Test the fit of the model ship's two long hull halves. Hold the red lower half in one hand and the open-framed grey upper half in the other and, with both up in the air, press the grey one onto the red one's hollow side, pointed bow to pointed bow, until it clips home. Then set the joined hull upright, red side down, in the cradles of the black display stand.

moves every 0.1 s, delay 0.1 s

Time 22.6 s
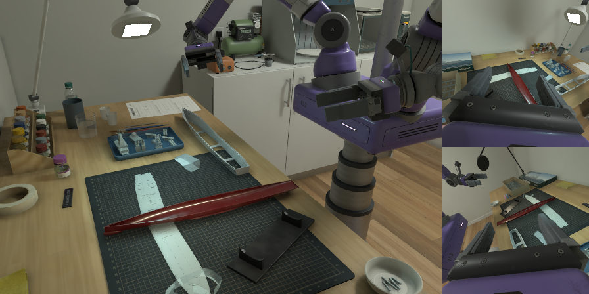C526 R486572525518527405402514485094e526502583 L549564420403524505507508599094e628480434

hold
R500502497501501500500 L500501500501500500500
R500504492501503500500 L499502499503501499500
R499508483503506499500 L497504498507503498500
R498513473504510499500 L495507498510505497500
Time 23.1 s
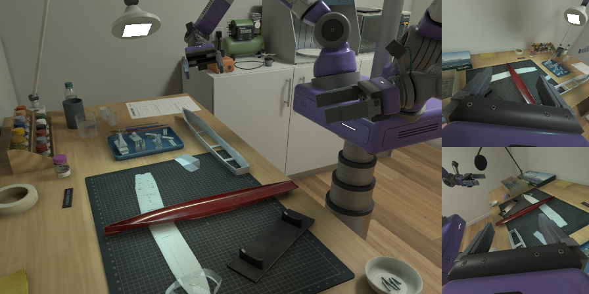C526 R486574522515528405402514488094e526501582 L549564420403525506508505600094e628480434

R498517464506513498500 L494509497513506496500
R498521459507515498500 L494511496516506495500
R498522456508517498500 L494511496517506495500
R498523456508517498500 L493511496517507495500
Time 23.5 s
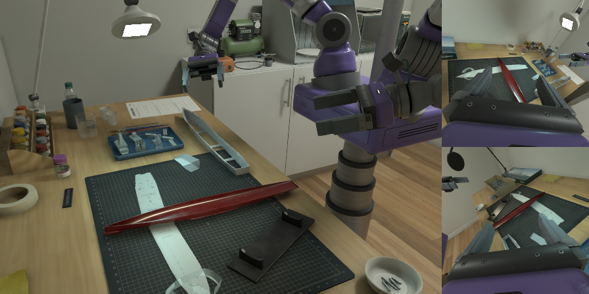C526 R485581507498536407402517509094e526499578 L546568418406527520516483597094e625484429

R497523456508517498500 L493510497517507495500
R497523457508517498500 L493510497517507494500
R499522457508517498500e490504468 L493509496517507495500
R500522458508517498500e493500450 L493509496516507495500
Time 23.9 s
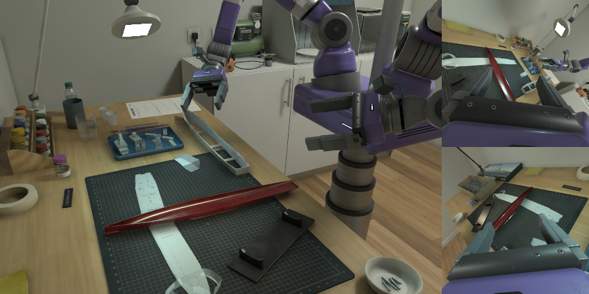C526 R484591488477547415408517535094e524500570 L543573417411527537523458588094e620490422

R499523458508517498500e497499438 L494510496516507495500
R498523458508517498500e502501433 L494510496517506495500
R498520464507515498500e508501435 L494508497515506496500
R498515472506512499500e514500442 L495506497512505497500
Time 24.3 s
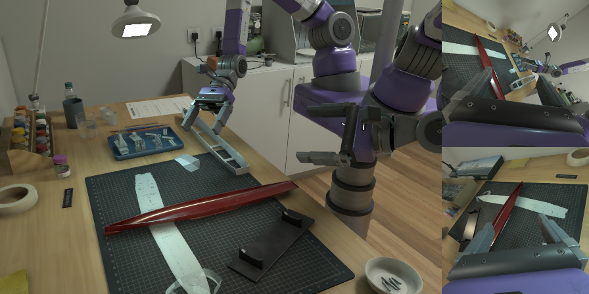C526 R484601470460557428419515557094e522501547 L540577415417522551528436572094e615498415

R498512477505510500500e522499441 L497504498509503497500
R499512479504509499500e536500430 L497504498508503497500
R499511478504510499500e552506418 L497504498509503497500
R499512474505511500500e565517414 L496506497510504497500
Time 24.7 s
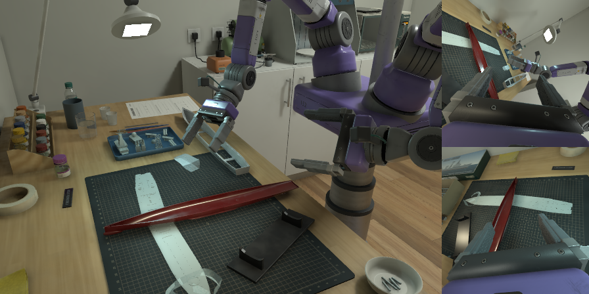C526 R484607461452563438428513569094e531501521 L539579414421518559529426561094e611504411

R498511471505511500500e568527423 L496505497511505497500
R498513468505512500500e564537438 L495506497512505497500
R498517463506515499500e555543452 L494507496514506496500
R500519461507516499500e541542466 L494508496516506495500
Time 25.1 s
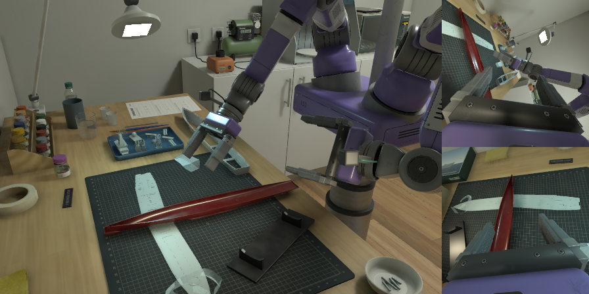C526 R484613448444568452441508580094e557511490 L537581413426510567529415545094e607512407

R500517463507515499500e523536478 L494507495515506496500
R500515471505512499500 L496506497512505497500
R500510480503508499500 L497504498508503498500
R500506490502505500500 L498502499505501498500
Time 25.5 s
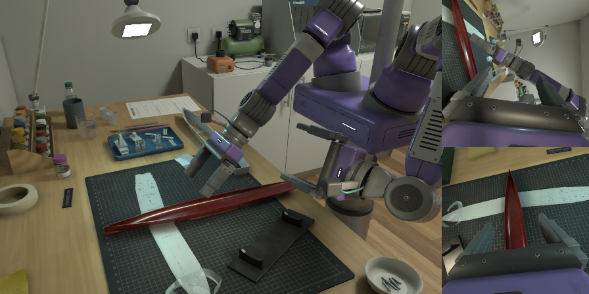C526 R484620434437572470458501591094e569526480 L535584411433500574527407524094e602523404

R500502495
hold
hold
hold
R499504500
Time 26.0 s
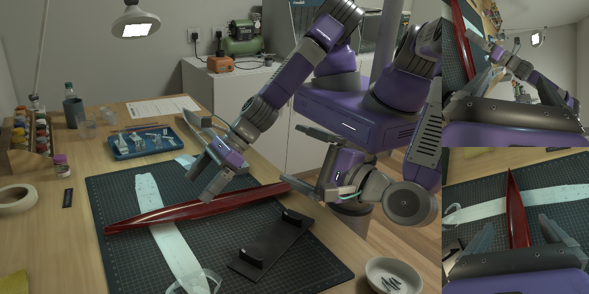C526 R484621432436572473461500592094e569529479 L535584411433499574526406522094e601525403

R498508499
R496514498
R494519497
R493522498
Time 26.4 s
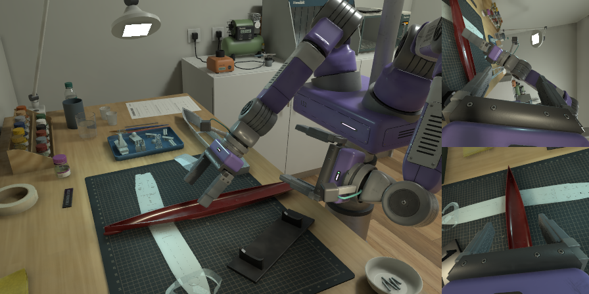C526 R483624432436572473461500592094e568532479 L535584411433499574526406522094e601525403

R492521497
R493517497
R494512498500500499460e488509503
R496506498500500499460e488504503
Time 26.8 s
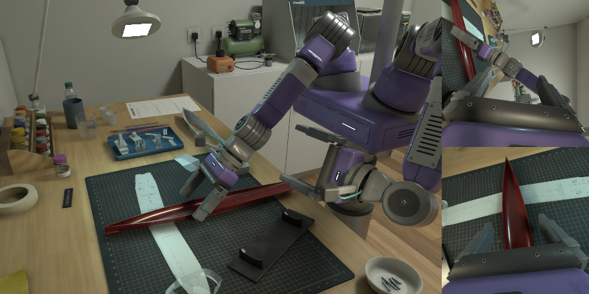C526 R480633431437572473461500592094e564541478 L535584411433499574526406522094e601525403

R497503498500500500460e494502502
Re498501501
R500500500500500500460
R500500501500500500460
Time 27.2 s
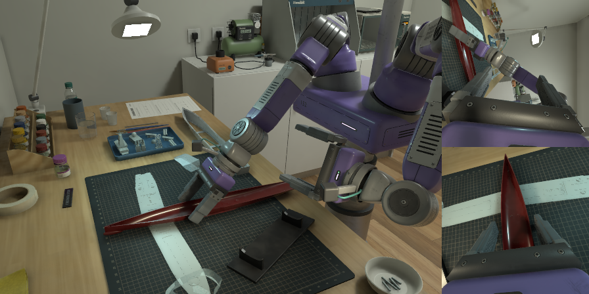C526 R479634430437573473461500592070e561542479 L535584411433499574526406522094e601525403

R500499500500500500460
R500500499500500500490
R500500499500500500490
R500500500500500500490
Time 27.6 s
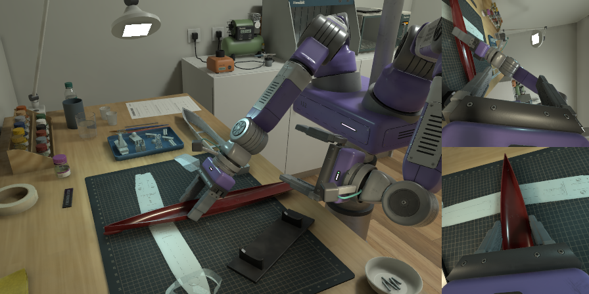C526 R479634430437573473461500592056e561542479 L535584411433499574526406522094e601525403

hold
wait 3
R500495500 L499501501501501500500
R500489500 L499502502
R501479500499499499500 L497503505503501499500
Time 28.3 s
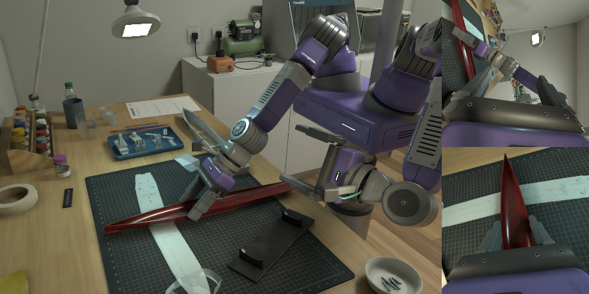C526 R479634430437573473461500592056e561541479 L535584411433498574526406521094e601526403

R502472502497499498500 L496504507504502499500
R503466502494499497500 L495504509506502499500
R505465503491499495500 L495505509506502498500
R507466504488498493500 L494506510506503498500
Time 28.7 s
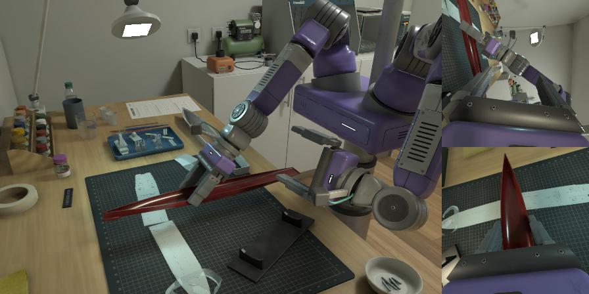C526 R479623431439573469460505591056e561530481 L533586414435495576525404515094e599528403

R508469505486498492500 L494506510507503498500
R507473505485498491500e493469516 L494506510507503498500
R508475505484497491500e490473517 L494506510506503498500
R508477505484497491500 L493506510506502498500
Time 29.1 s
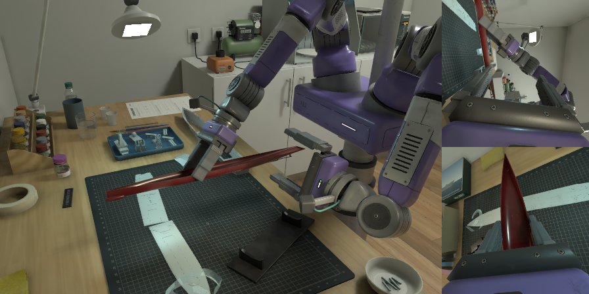C526 R483609433448572453459527587056e560515487 L531588418438489578523403504094e596533403

R508479505484498491500 L493506510507502498500
R508481505484498491500 L494506509507503498500
R508483505484497491500 L494505509506503498500
R508485505485497491500 L494505510506502498500
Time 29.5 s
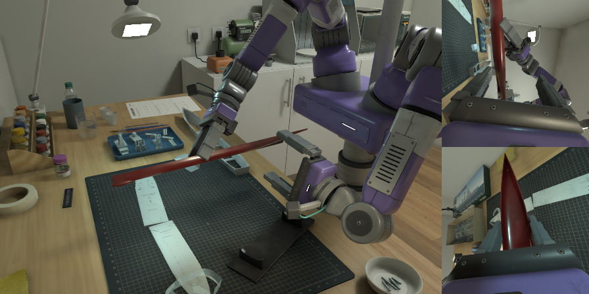C526 R486600435459564435462552576056e554506495 L528591422441483579520402494094e593538403

R508487506485497491500 L494506510507502498500
R509489505484497492500 L494506510506503498500
R509490505484497492500 L493505511506503499500
R508491505484497491500 L491502513504502499500
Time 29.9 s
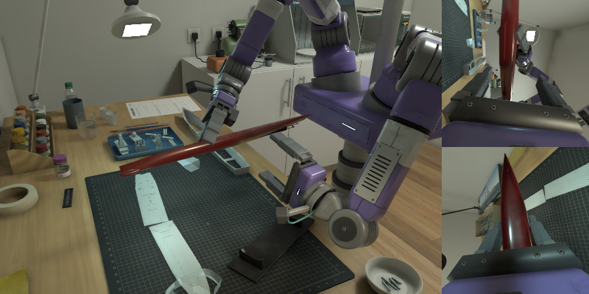C526 R490594437470552420467572560056e546502503 L525593426443477579517403484094e590543404

R508493506484497491500 L489501516503501499500
R508495506484497491500 L488499518
R508496506485498491500 L487499519
R507497505486498492500 L488498518
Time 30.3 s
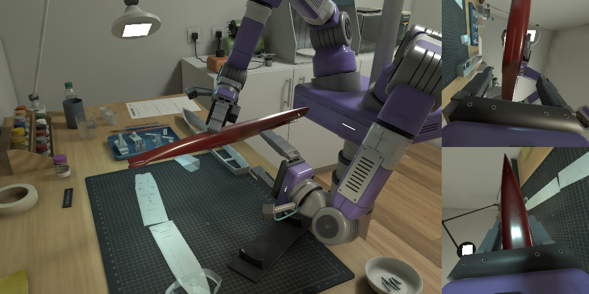C526 R493591439479536409475588540056e538504509 L521594433445474579515403479094e587545405

R506497504487498494500 L489499516
R505498503491498495500 L492499511
R503499502495499497500 L495500506
R501499501497499498500 L498499503
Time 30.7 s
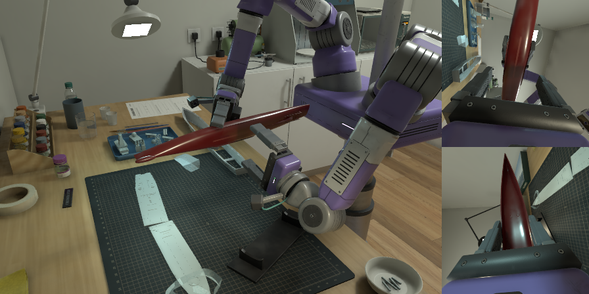C526 R496590441484521403484596523056e531509512 L516593439445474579515403479094e584544407

hold
R500500500500500500500 L500500500
hold
hold
